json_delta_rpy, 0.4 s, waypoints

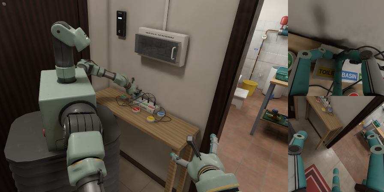R 372 -384 1134, 50 73 -46, 85 -52 8, 142, tips 0 -82 147, 71 41 147, -71 41 147. L 576 582 863, 66 20 -73, 74 -34 58, 7, tips 0 10 130, 13 -7 133, -8 2 129. Base. Camera -2 -707 1569, 40 80 -45, 91 -41 7

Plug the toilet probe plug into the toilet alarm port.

{"right": {"position": {"x": 0.5, "y": 0.3, "z": 0.0}}, "left": {"position": {"x": -3.0, "y": -1.3, "z": -19.1}, "rotation": {"roll": -2.4, "pitch": 2.1, "yaw": -0.1}, "grip": 0.03, "thumb": {"thumb_x": 0.0, "thumb_y": -14.7, "thumb_z": -9.9}, "index": {"index_x": -24.8, "index_y": 14.0, "index_z": -22.9}, "middle": {"middle_x": 19.6, "middle_y": 3.5, "middle_z": -16.9}}}
